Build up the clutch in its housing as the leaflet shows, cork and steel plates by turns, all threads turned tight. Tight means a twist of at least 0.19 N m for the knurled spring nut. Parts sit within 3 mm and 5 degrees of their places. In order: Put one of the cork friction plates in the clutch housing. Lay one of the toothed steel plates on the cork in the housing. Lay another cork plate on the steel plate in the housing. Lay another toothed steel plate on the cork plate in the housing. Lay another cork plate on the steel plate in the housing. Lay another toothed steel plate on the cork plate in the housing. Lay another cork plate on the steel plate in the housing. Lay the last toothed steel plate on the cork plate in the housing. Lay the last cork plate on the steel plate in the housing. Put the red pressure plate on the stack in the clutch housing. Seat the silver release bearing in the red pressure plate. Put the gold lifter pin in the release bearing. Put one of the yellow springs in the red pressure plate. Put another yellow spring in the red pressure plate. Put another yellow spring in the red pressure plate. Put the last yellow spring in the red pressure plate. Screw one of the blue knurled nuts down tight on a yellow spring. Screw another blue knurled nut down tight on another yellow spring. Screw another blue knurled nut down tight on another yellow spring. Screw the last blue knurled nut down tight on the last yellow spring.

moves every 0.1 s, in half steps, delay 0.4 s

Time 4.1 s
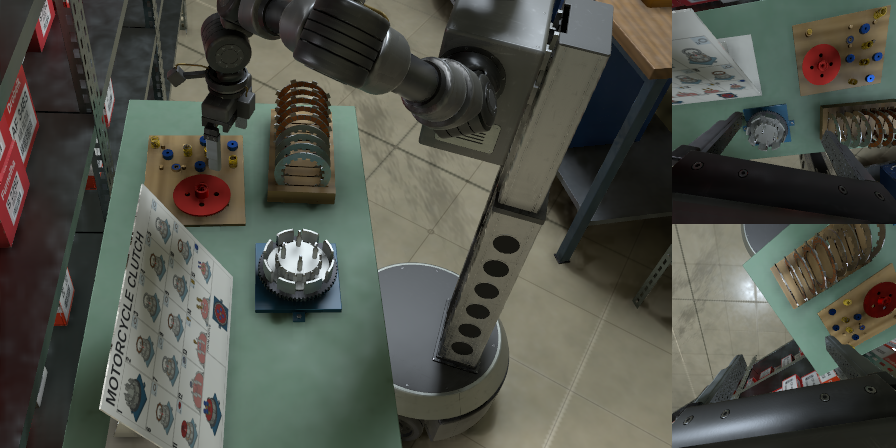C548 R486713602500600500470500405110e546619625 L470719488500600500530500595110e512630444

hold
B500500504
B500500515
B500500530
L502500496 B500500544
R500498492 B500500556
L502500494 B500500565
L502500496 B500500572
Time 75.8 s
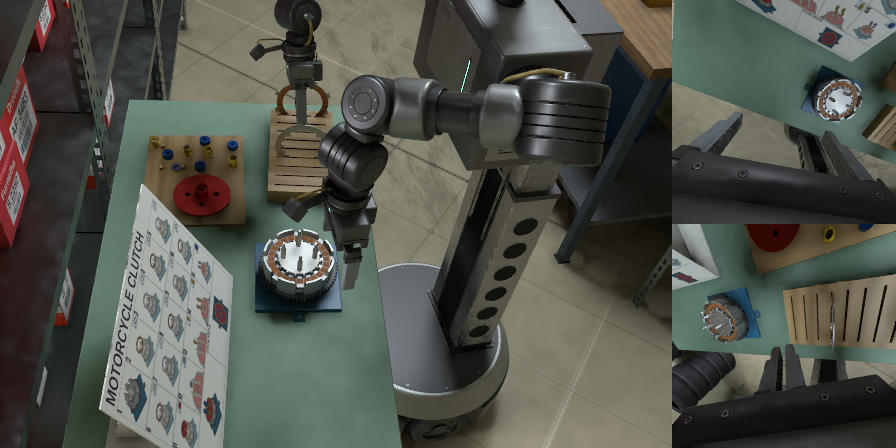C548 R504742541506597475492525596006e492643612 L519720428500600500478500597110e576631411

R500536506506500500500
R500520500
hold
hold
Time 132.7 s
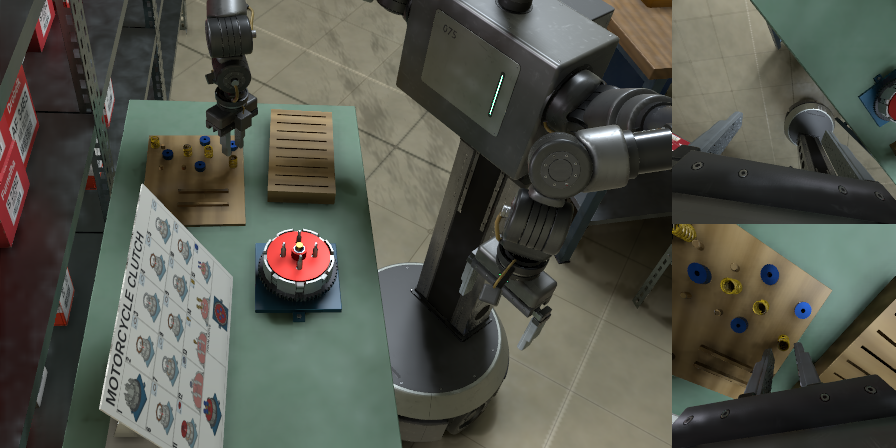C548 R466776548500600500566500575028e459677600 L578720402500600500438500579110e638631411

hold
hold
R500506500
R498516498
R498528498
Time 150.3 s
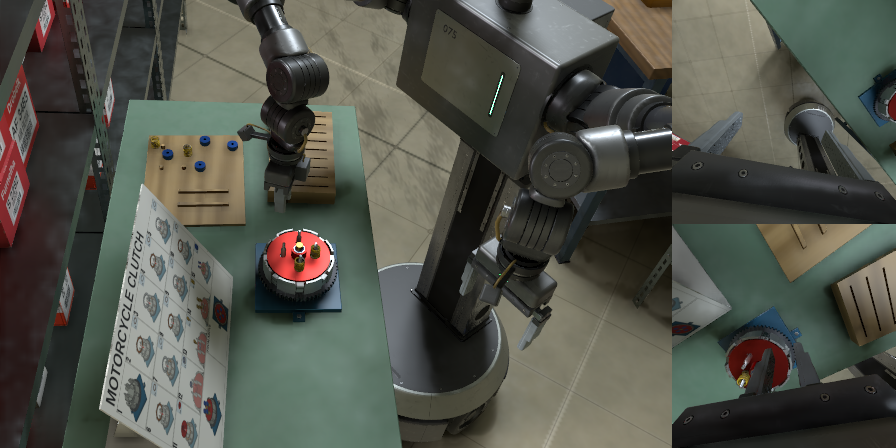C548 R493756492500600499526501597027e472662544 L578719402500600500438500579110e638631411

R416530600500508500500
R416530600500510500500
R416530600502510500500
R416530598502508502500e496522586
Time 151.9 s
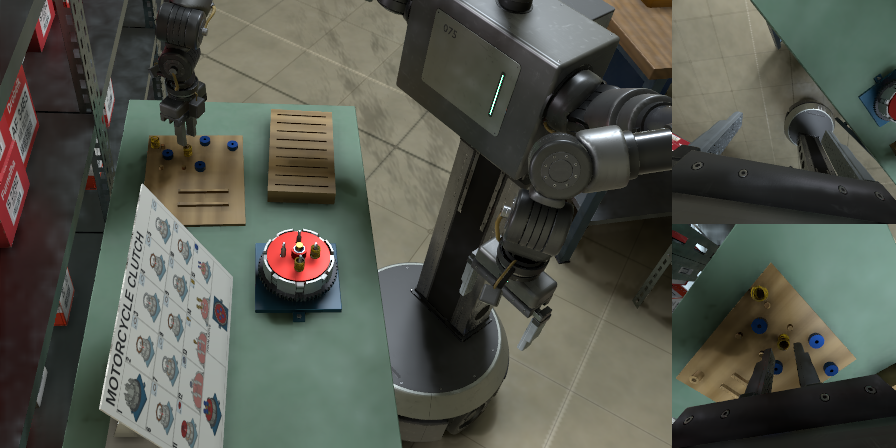C548 R440776554500600500544500590027e459678604 L578720402500600500438500579110e637630411

R500528498
R500536500500502500500
R502534500
R500524500
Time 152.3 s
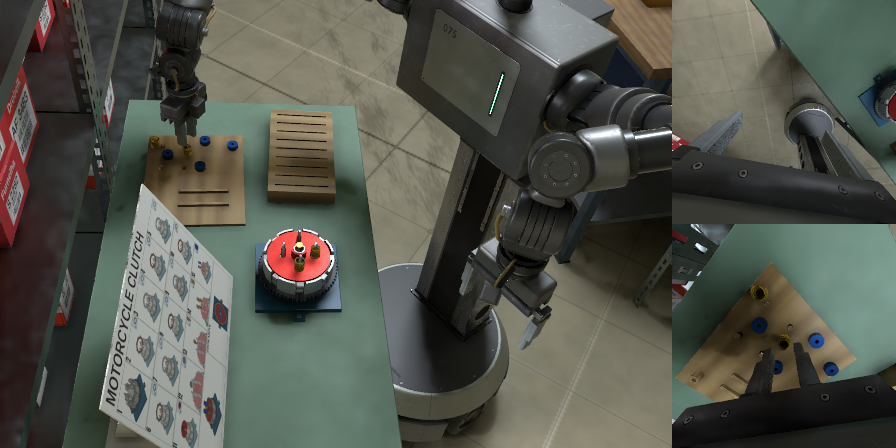C548 R440777554500600500544500590027e459678604 L578719402500600500438500579110e637630411

hold
hold
R502500500
hold
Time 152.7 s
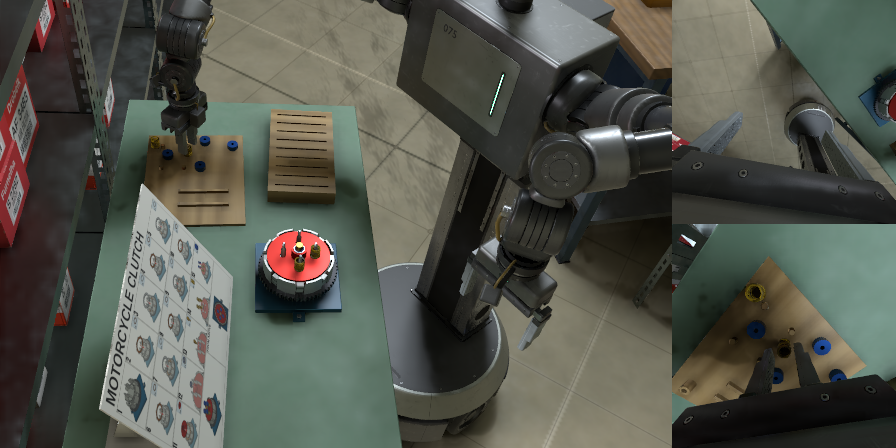C548 R440784554501600500545500589027e458683602 L578719402500600500438500579110e637630411

hold
R500500500500500500480
hold
hold
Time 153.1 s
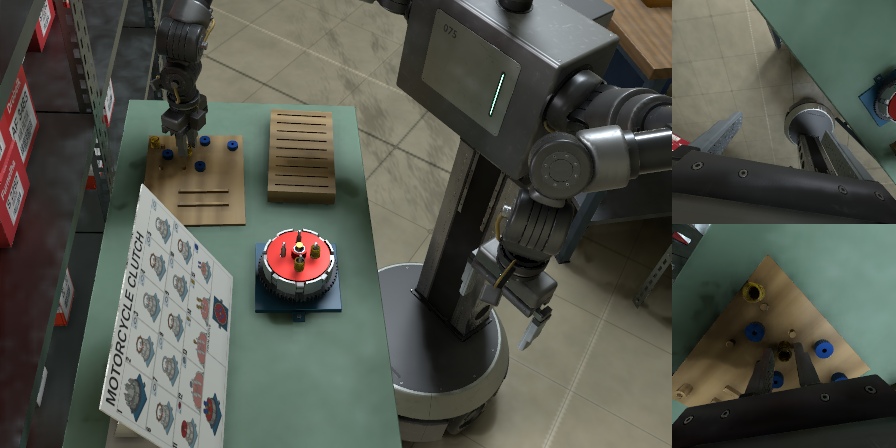C548 R440784554500600500545500589027e458683602 L578719402500600500438500579110e637630411

hold
hold
hold
hold
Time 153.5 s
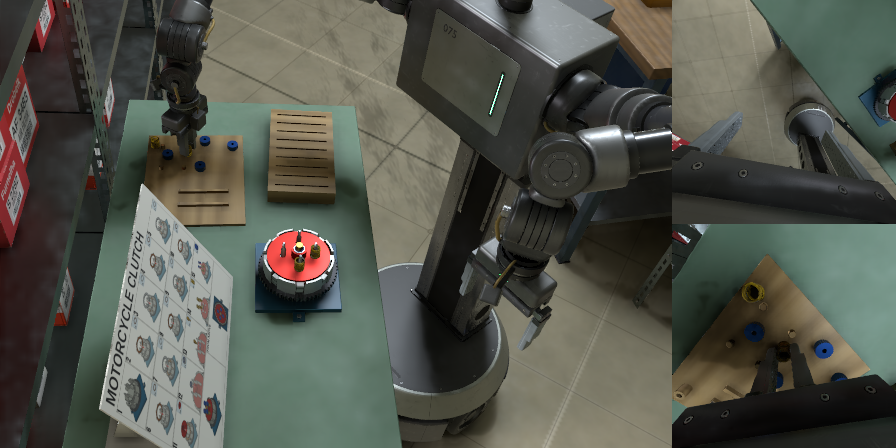C548 R440784554500600500545500589018e458683602 L578719402500600500438500579110e637630411

hold
R500484500
R502466498
R506444490500498500500
R516434476
R536436448502494500500e500460464
R554446420502492500500e498460440
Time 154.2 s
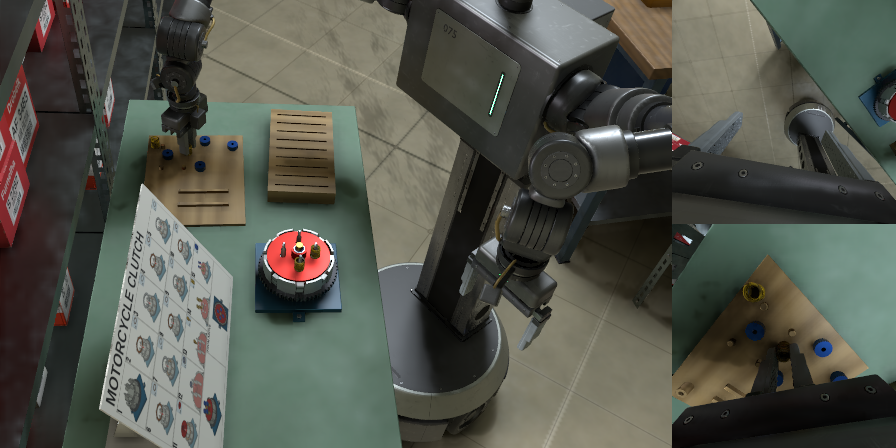C548 R440782554500600500545500590018e458682603 L578719402500600500438500579110e637630411

R562454404500492500500e500462424
R566456400500492500500e502468418
R566456402500492500500
R566456402500490500500
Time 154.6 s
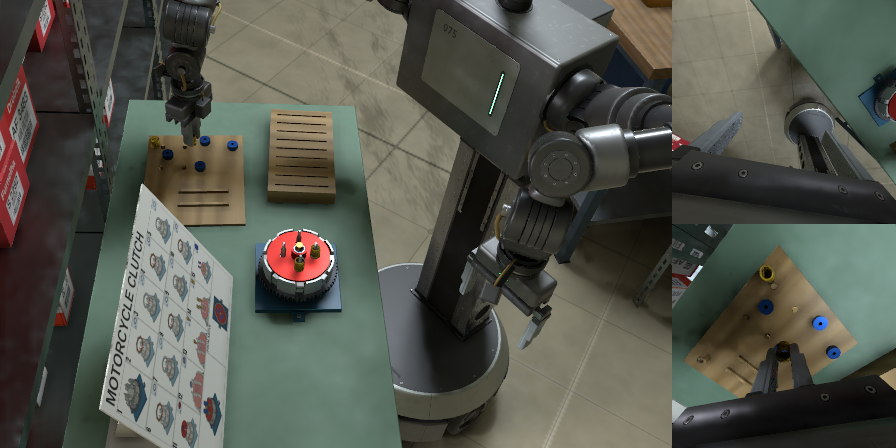C548 R445770546500600500542500591018e459676601 L578719402500600500438500579110e637630411

R568456402500490498500
R568456400500490498500
R568464400500492500500e528472402
R568474398500492500500e534476400
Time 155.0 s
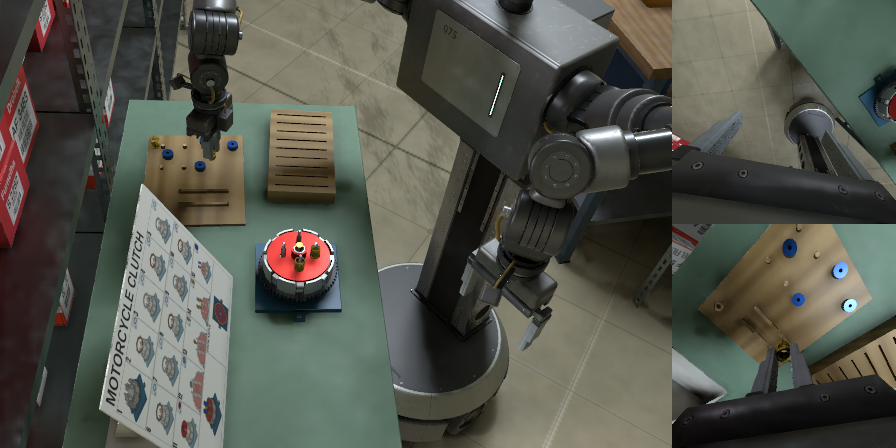C548 R458761526499600500537500593018e459668584 L578719402500600500438500579110e637630411

R567486396498492500500e538490398
R569498396500490500500e543502394
R569504396500490500500e549506394
R569506396500492500500e556510398
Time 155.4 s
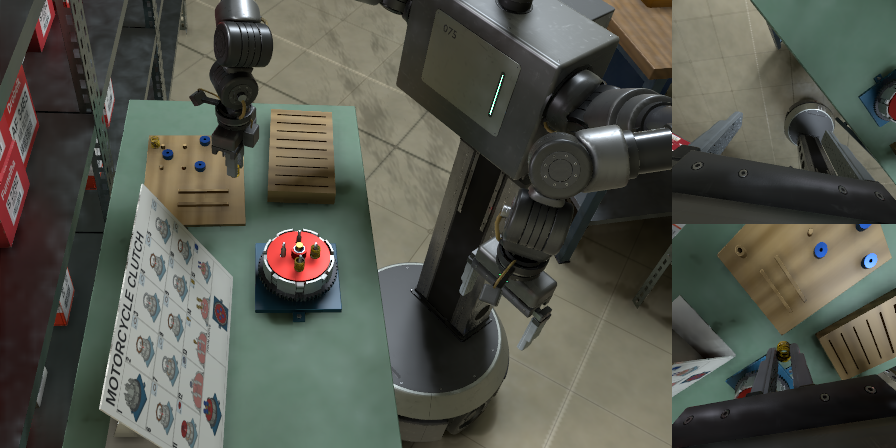C548 R473753505500600501530500595018e464663564 L578719402500600500438500579110e637630411

R564510404498492500500e558512408
R556514418498492500500
R534516448
R516518478
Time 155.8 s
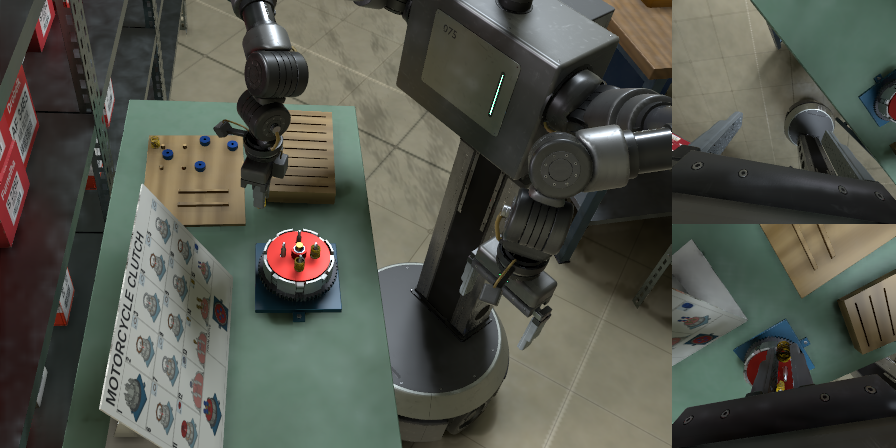C548 R487752484500600501524499597018e473662542 L578719402500600500438500579110e637630411

R502512496
hold
hold
hold
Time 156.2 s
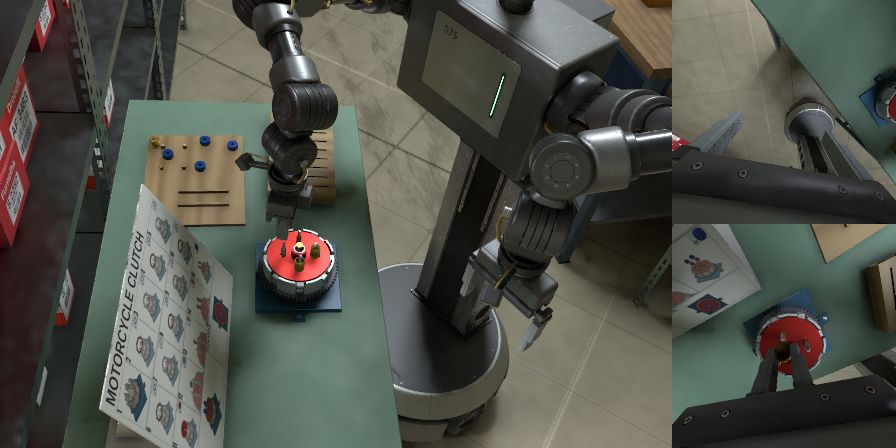C548 R497755469500600500520500598018e484665526 L578720402500600500438500579110e637631411

hold
R500504500
R500510502
R500522502
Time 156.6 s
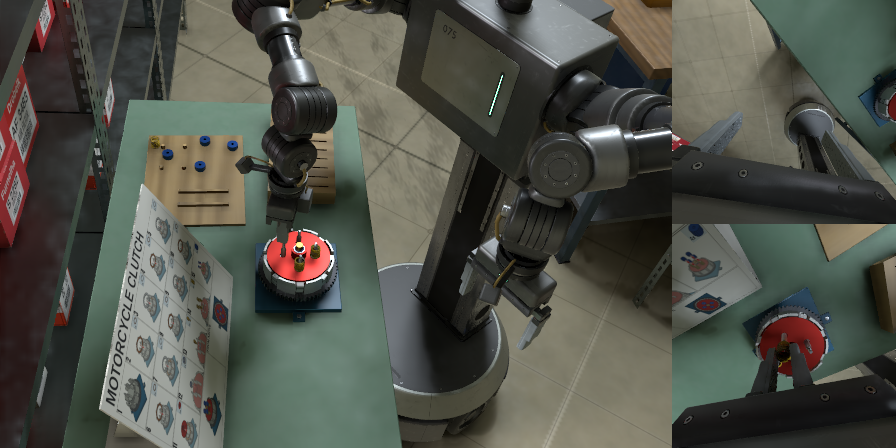C548 R497756469500600500520500598018e485666526 L578719402500600500438500579110e637631411

R500532500
R500540500
R500540500
R500532502
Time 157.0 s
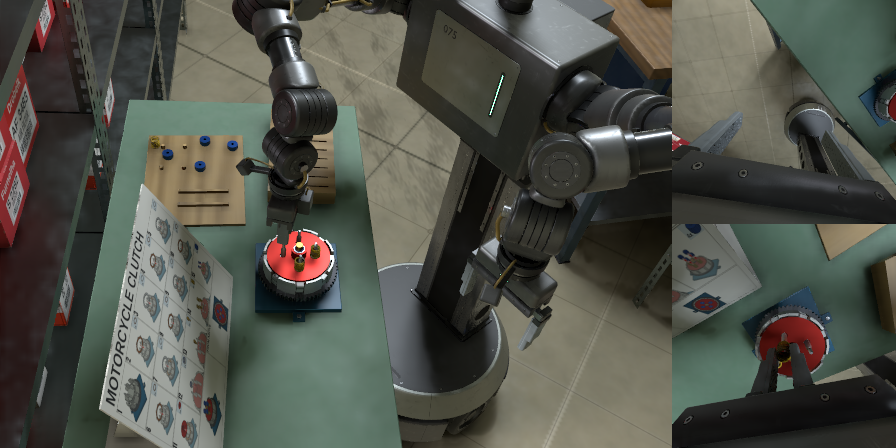C548 R497758469500600500520500598018e484667525 L578719402500600500438500579110e638631411

R500522502
R500510500
R500504500
hold
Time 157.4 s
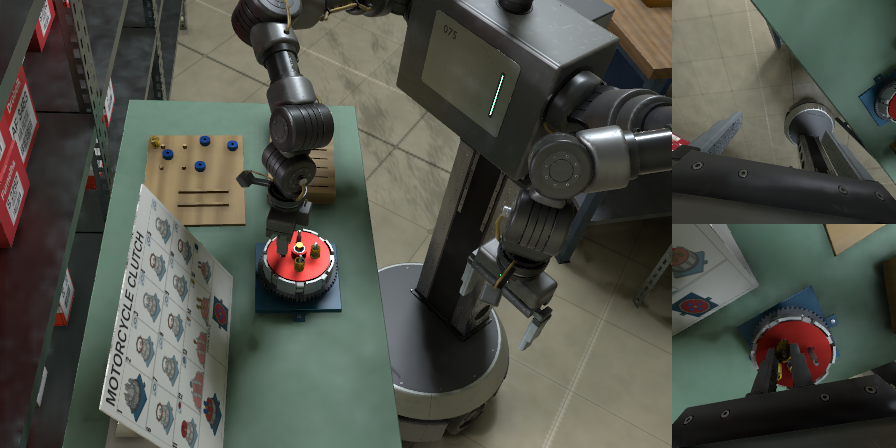C548 R497766469500600500520500598018e484672524 L578720402500600500438500579110e638631411

hold
hold
R500500502500500500510
hold
hold
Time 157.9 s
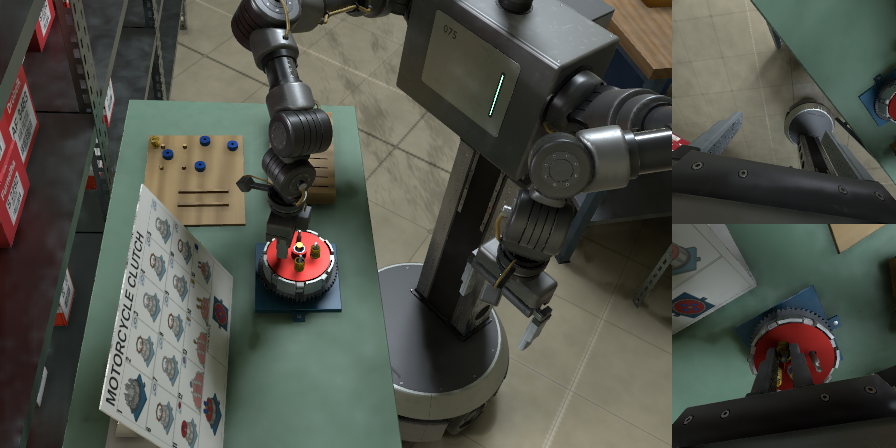C548 R497768469500600500520500598018e484674524 L578719402500600500438500579110e638631411

hold
hold
hold
hold
hold
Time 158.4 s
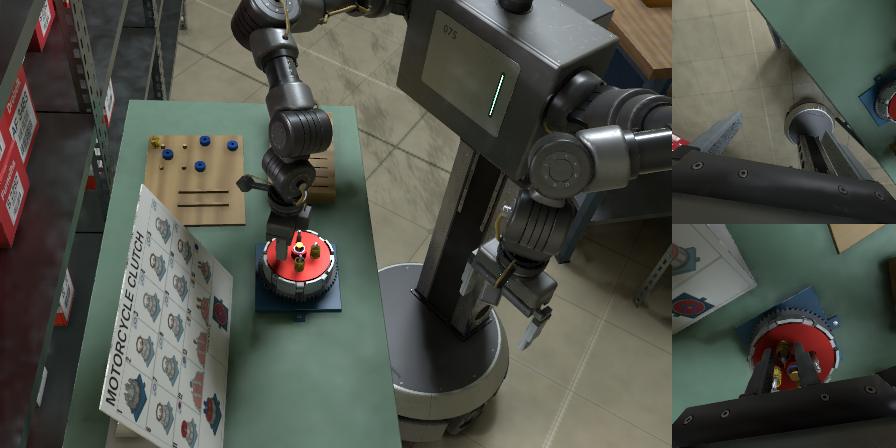C548 R497768469500600500520500598028e484674524 L578719402500600500438500579110e638631411

R500484500
R498468502
R490450512
R476446530
R452462558e462464560
R430482582e448476580
R418494596e444484592
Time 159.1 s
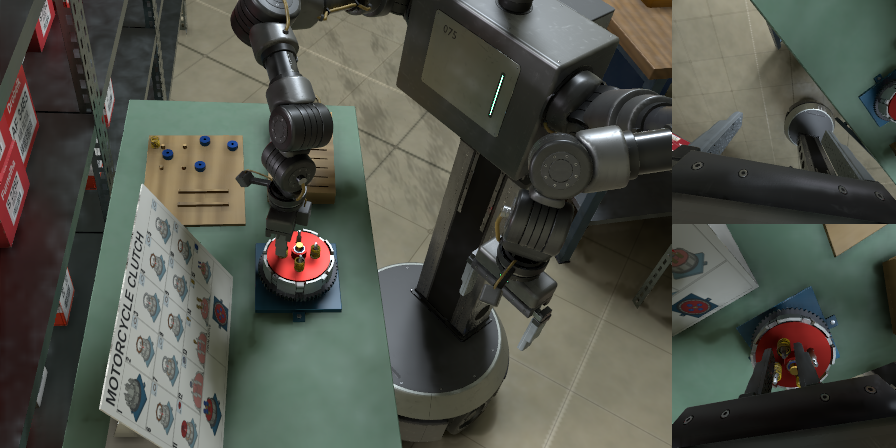C548 R497762470500600500520500598028e483671526 L578720402500600500438500579110e638631411

R416496600
R418496600
R420496596
R420502596
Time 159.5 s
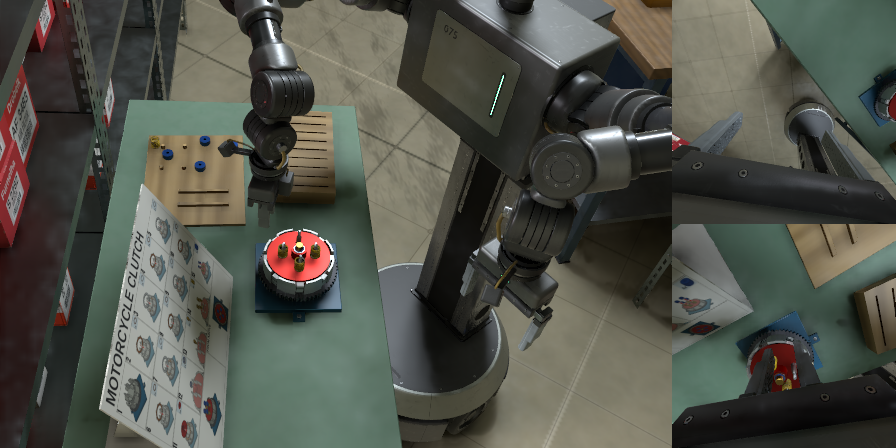C548 R486757482500600500520500598028e476666536 L578719402500600500438500579110e638631411

R420510598
R418520598e478510590
R418526596e484510582
R418528596e488514578
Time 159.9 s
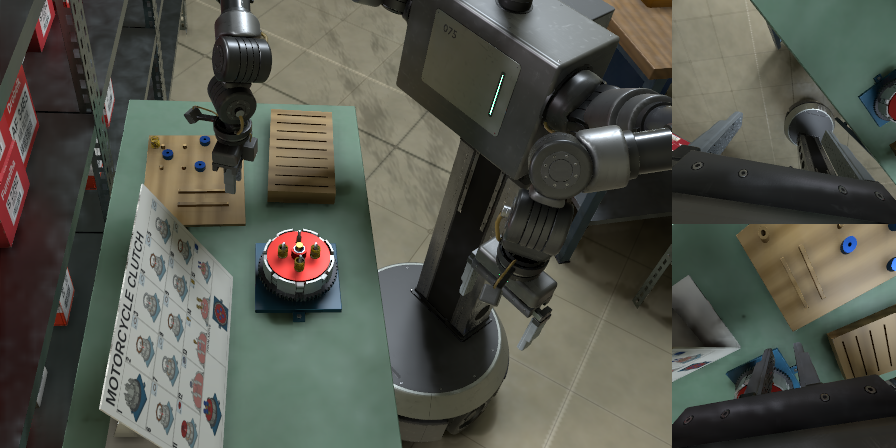C548 R469756502500600500520500598028e466664557 L578720402500600500438500579110e637630411

R420526596e490518574
R420526596e494518570
R420526594e494530564
R418528596e496536562
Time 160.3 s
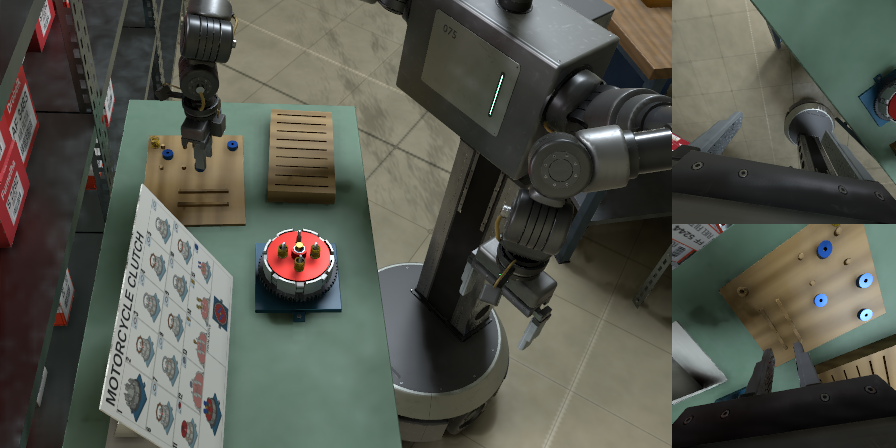C548 R449761525500600500520500598028e460667580 L578719402500600500438500579110e638631411

R420528596
R430532584
R444536568e498536526
R466534540e498534516
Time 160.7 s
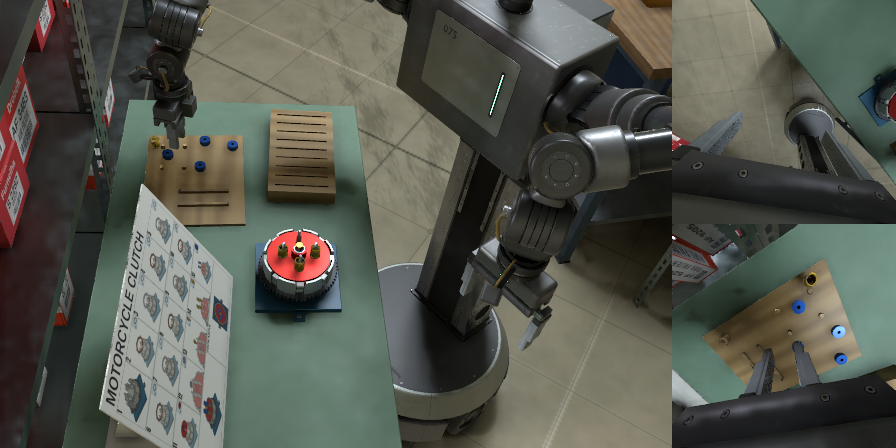C548 R435766542500600500520500598028e459671591 L578719402500600500438500579110e638631411

R486530518e498524506
R496516502e498514496
R500504500e500504500
hold
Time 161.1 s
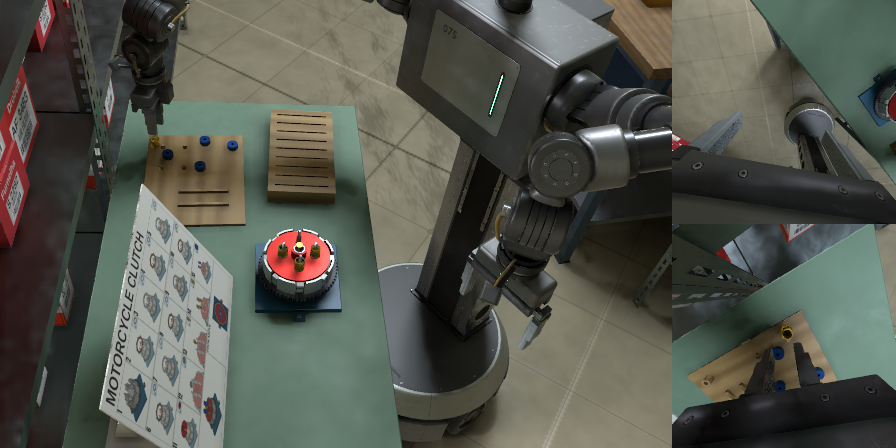C548 R421773558500600500520500598028e459677600 L578719402500600500438500579110e638631411

hold
hold
hold
hold
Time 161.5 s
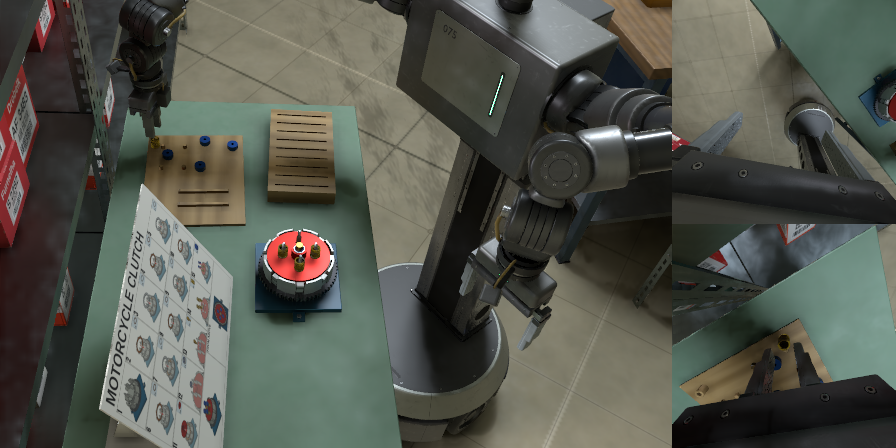C548 R420776559500600500520500598028e458681600 L578720402500600500438500579110e638631411

R500508498
R502516498
R502528498
R500536498
R500534500
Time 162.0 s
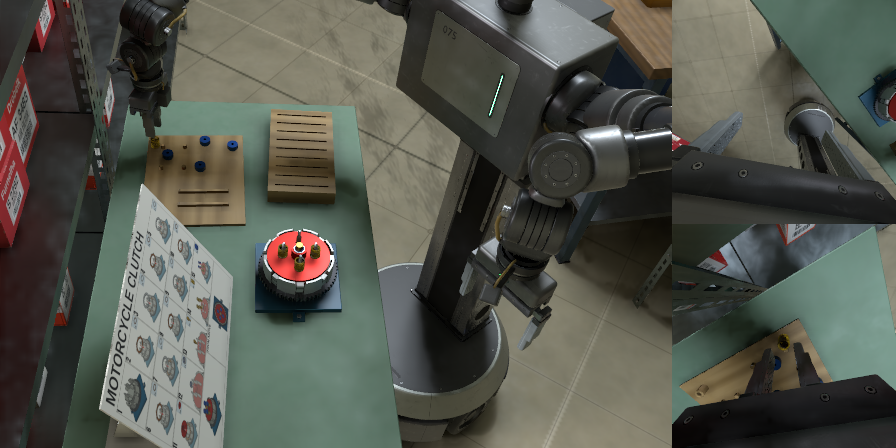C548 R420776559500600500520500598028e458681600 L578719402500600500438500579110e638631412

R500526500
hold
hold
hold
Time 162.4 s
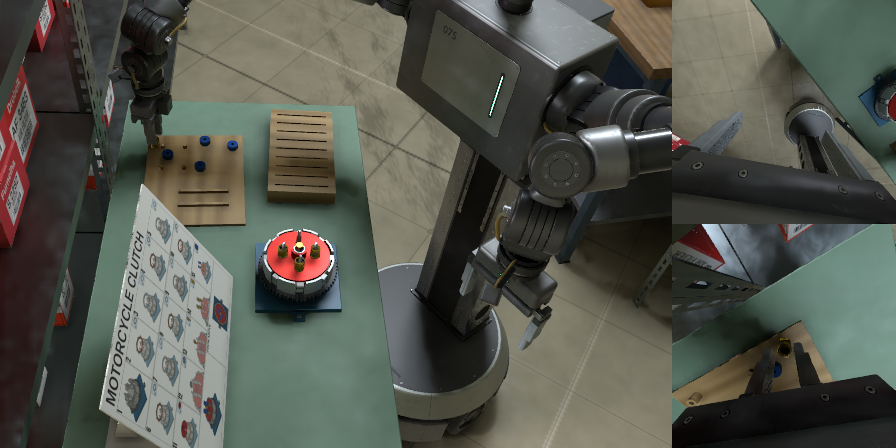C548 R420783559500600500520500598028e458685599 L578719402500600500438500579110e638631412

hold
hold
R500500500500498500480
hold
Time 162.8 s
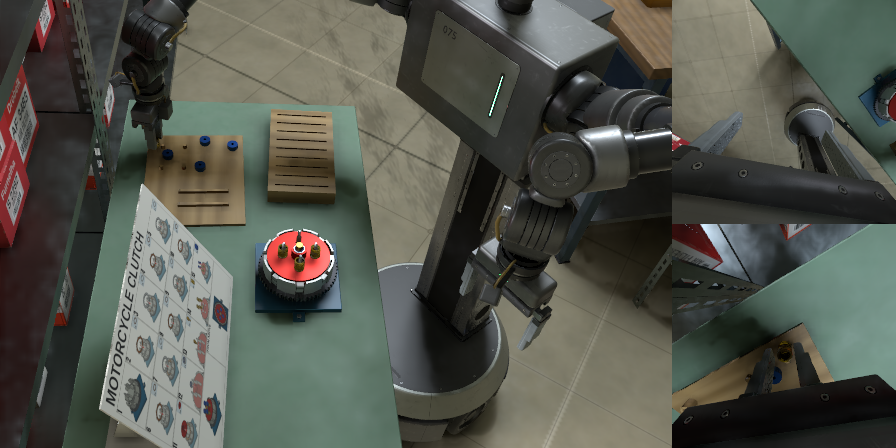C548 R420784559500600500520500598028e458686598 L578719402500600500438500579110e638631412

R500500500500500500500
hold
hold
hold
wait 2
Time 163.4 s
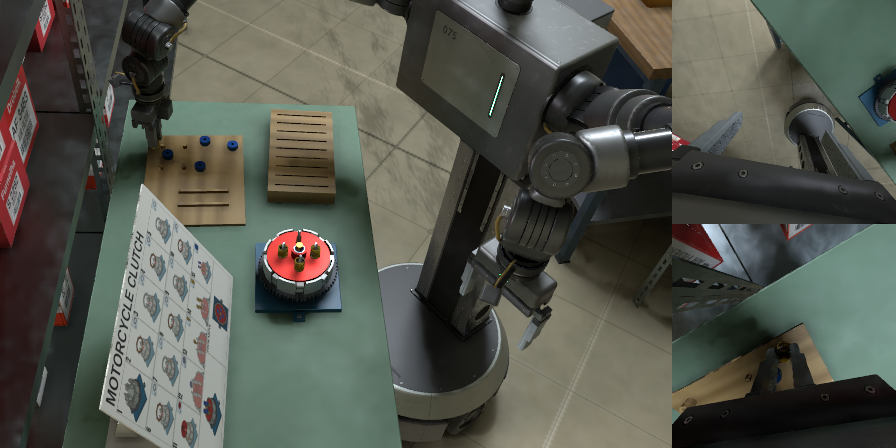C548 R420784559500600500519500598018e458686598 L578719402500600500438500579110e638631412

R500484500
R502466500
R510446490500504500500
R524434478500508500500
R548438454500516500500
R570450432500524498500
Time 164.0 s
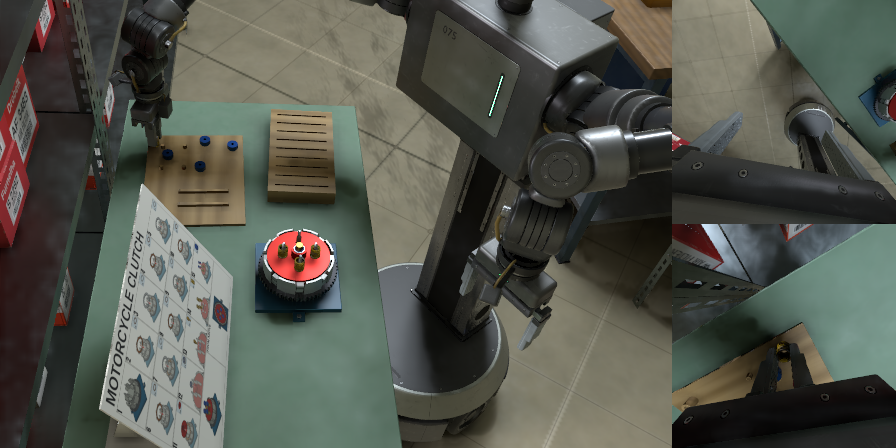C548 R420781559500600500519500598018e458684599 L578719402500600500438500579110e638631412

R582458418502530498500e498476464
R586460414500532498500e500464452
R588460412500532500500e502460444
R588462414500532500500e504464440
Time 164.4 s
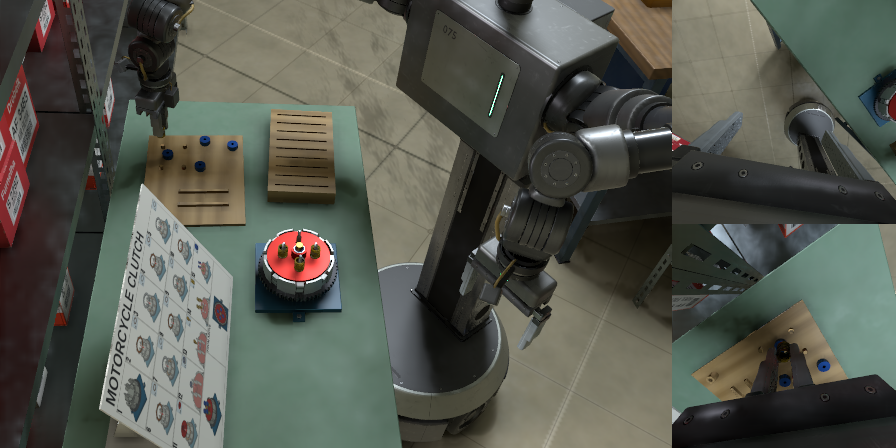C548 R427770552499600500528501596018e459679600 L578719402500600500438500579110e638631412

R586460414500532498500e510454428
R586462416500532498500e512460428
R588462414500532498500e514470424
R588464414500532500500e520466418
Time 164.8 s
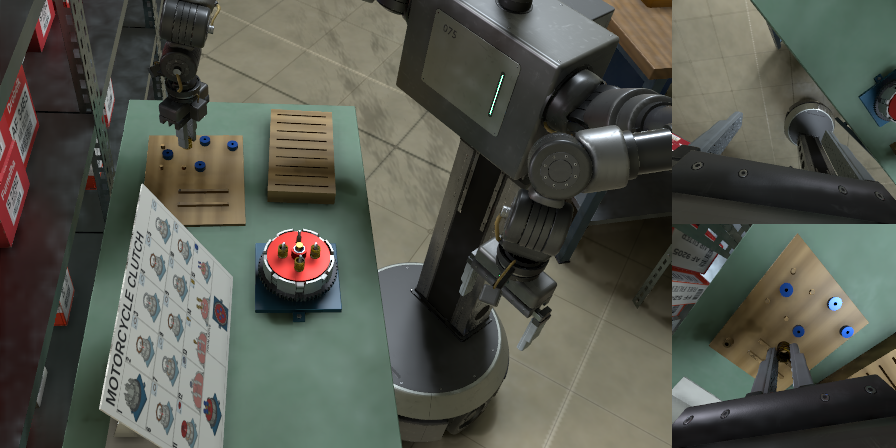C548 R445762535499600500549500587018e459673592 L578720402500600500438500579110e637630411

R588476414500532500500e526464412
R590488412500532500500e530478404
R592498410500532498500e530496404
R592502410498532498500e534508402
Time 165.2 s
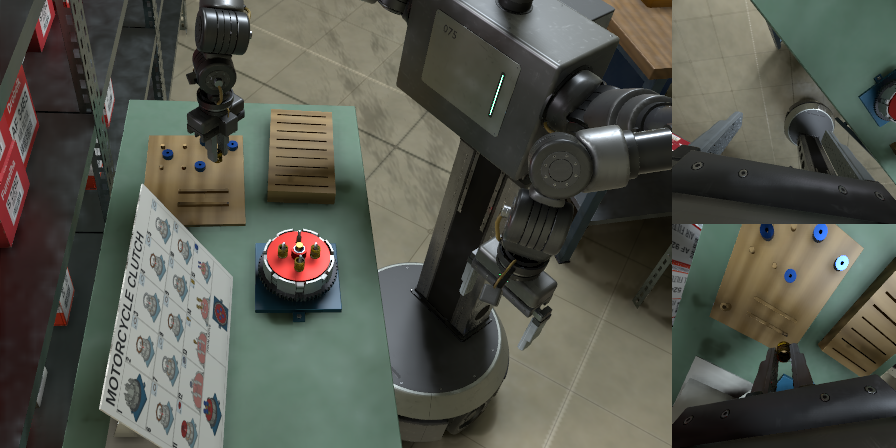C548 R465753515500600500569500572018e462663572 L578719402500600500438500579110e637631411

R590504410498532500500e540510402
R588504412500530500500e548510402
R584508418500528500500e552510408
R574514430500526500500e554500422
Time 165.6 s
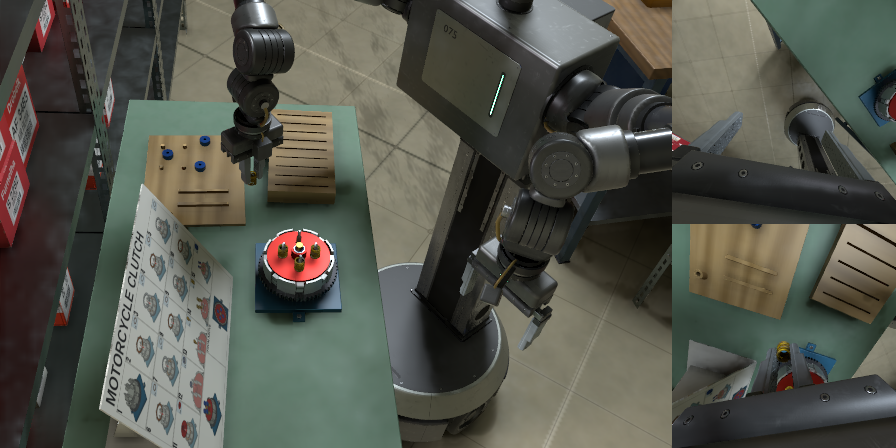C548 R482752499500600501582500557018e467660557 L578719402500600500438500579110e637631411

R548518454498518500500e538502448
R520516480498510500500e514508478
R504512496e502508494
hold
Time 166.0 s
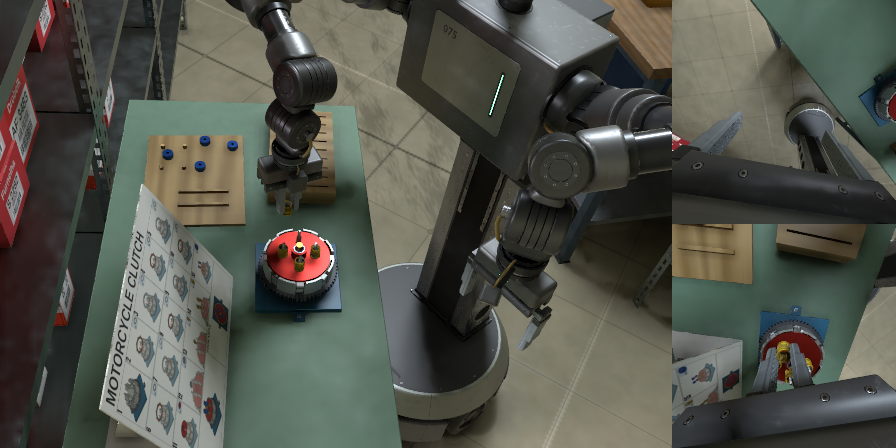C548 R500753482500600501592500538018e477662536 L578720402500600500438500579110e637631411

hold
hold
hold
R500504500
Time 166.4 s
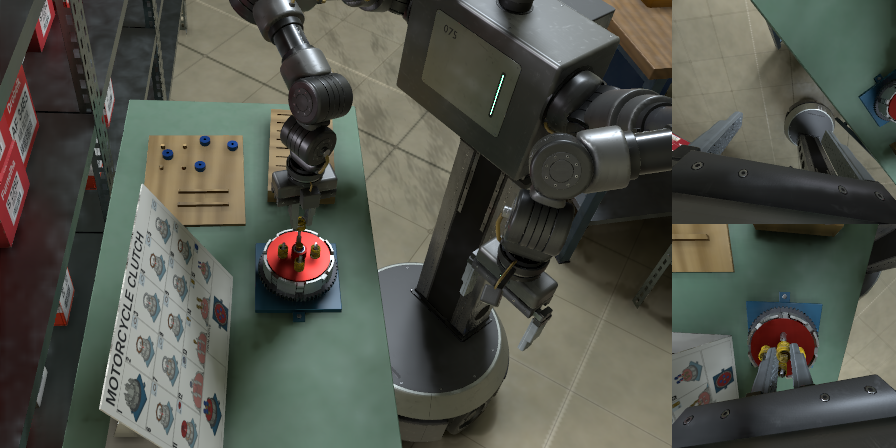C548 R505757477500600500595500532018e482663529 L578719402500600500438500579110e638631411

R498510502
R498522502
R500532500
R502538500
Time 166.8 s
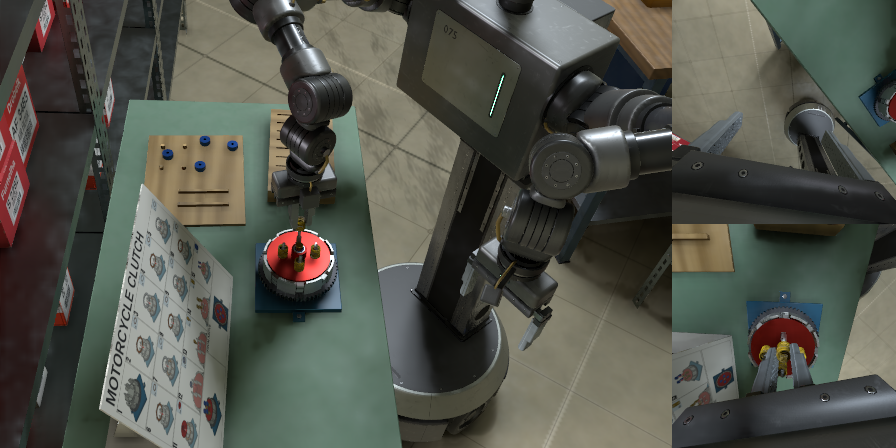C548 R505757477500600500595500532018e482663529 L578720402500600500438500579110e638631411

R500540500
R500532500
R500522500
R500510500
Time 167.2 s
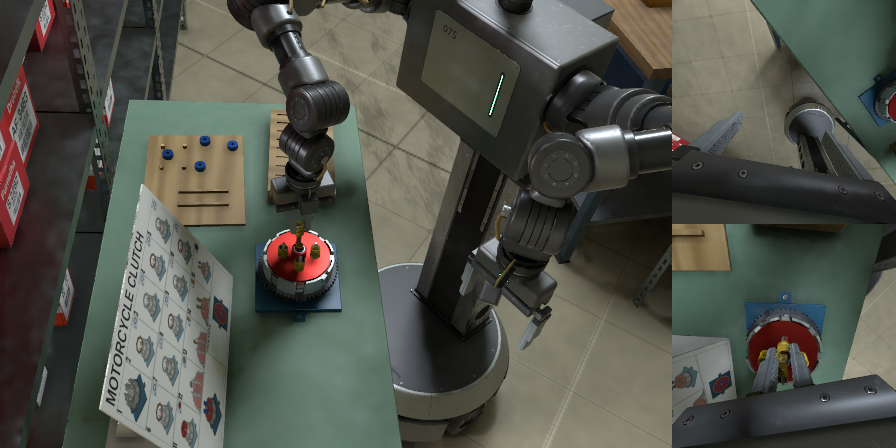C548 R505762477500600500595500532018e482666528 L578719402500600500438500579110e638631411

hold
hold
R500500502500500500514
hold
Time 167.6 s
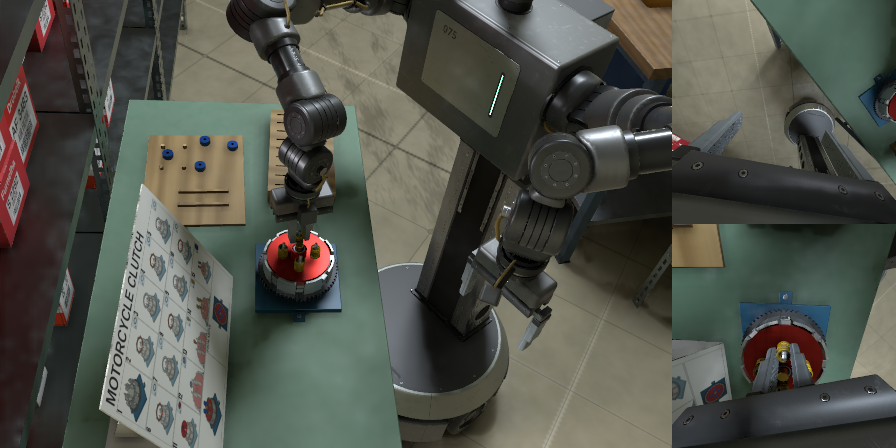C548 R504768477500600500595500532018e482671527 L578719402500600500438500579110e638631411

hold
hold
hold
hold
R500484500
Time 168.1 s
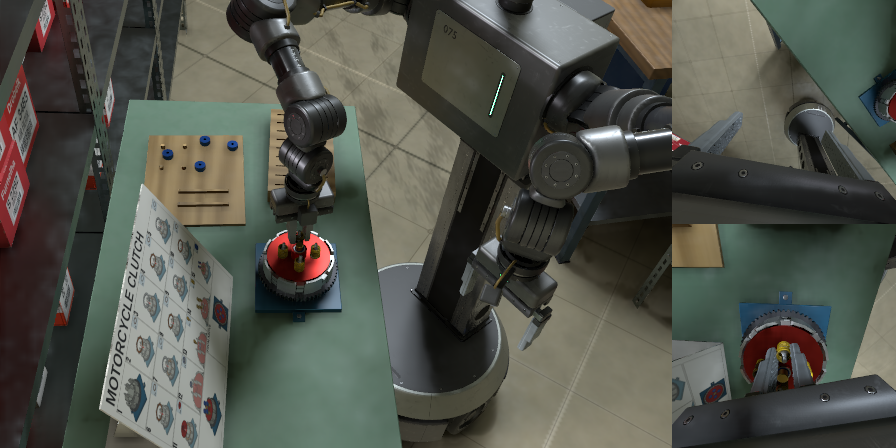C548 R504768477500600500595500532026e481671527 L578720402500600500438500579110e638631411

R498468502500498500500
R490452512500492500500
R480446526500484500500e488452534
R456460552500466500500e472458556
R434480576500450500500e458468578
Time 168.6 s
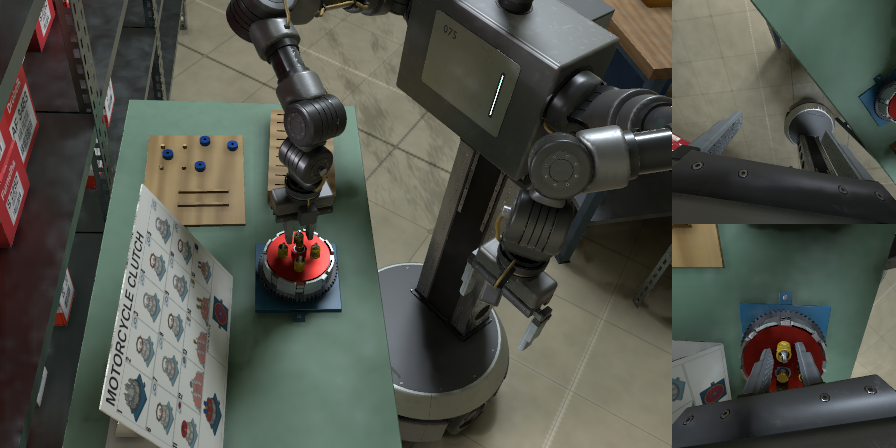C548 R505767477500600500595500532032e481671527 L578720402500600500438500579110e638631411

R422492592500442498500e452476594
R418496596500440498500
R422502594500440500500
R422510592500438500500
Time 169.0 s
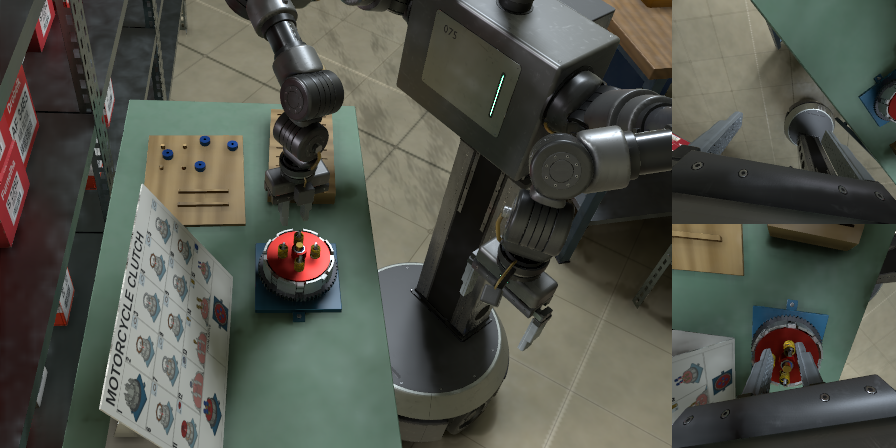C548 R498757485499600500587501549032e476661539 L578720402500600500438500579110e638631411

R426524590502438500500
R424534588502438500500
R424540590500438502500e474530584
R424540588500438502500e474544590
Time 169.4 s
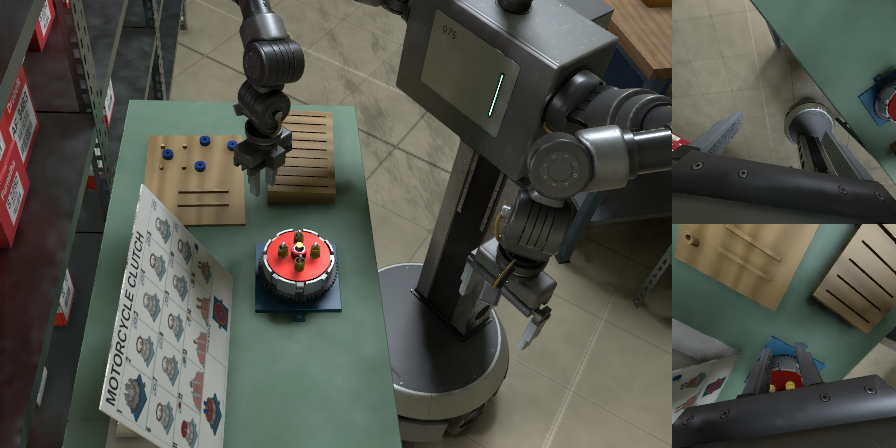C548 R483756502500600500563500577032e469659555 L578719402500600500438500579110e638631411

R424540590500438500500e478550594
R426540588500440500500e486546584
R434542578500444502500e492542570
R448546564500452502500e494540554
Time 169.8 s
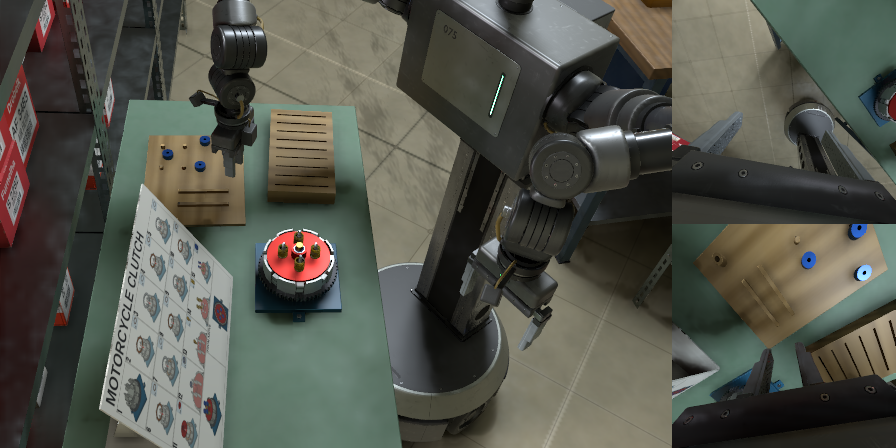C548 R467763520500600500524500597032e462663573 L578719402500600500438500579110e638631411

R468540538500468500500e496534530
R486530516500484500500e498524508
R498516502e498516502
hold
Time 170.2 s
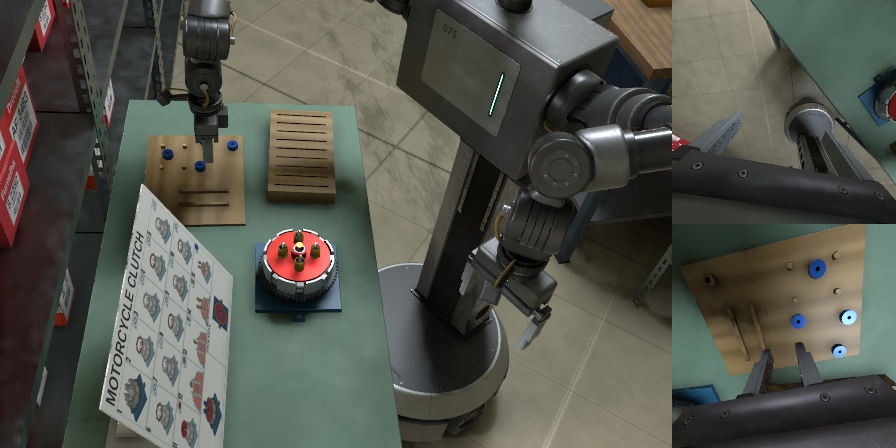C548 R452771538500600500482500598032e459672591 L578719402500600500438500579110e638631411

hold
hold
R500500500
hold
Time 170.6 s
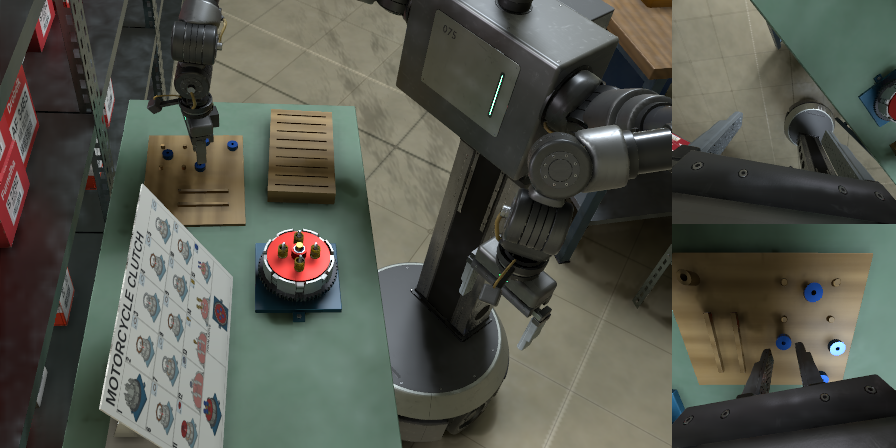C548 R448778543501600500468500595032e458678595 L578719402500600500438500579110e638631411

hold
R500508500
R500516500
R498528500
R498536498
